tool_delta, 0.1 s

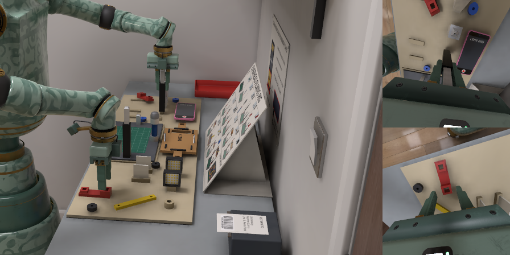R -200 683 1228, 0 100 0, 7 0 100, 47. L -79 623 1831, 1 100 0, 100 -1 -4, 21. Base. Camera 741, 2 39 92, 100 -4 0

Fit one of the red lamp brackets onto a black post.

R500500500 L495497481500500500479 B500500500
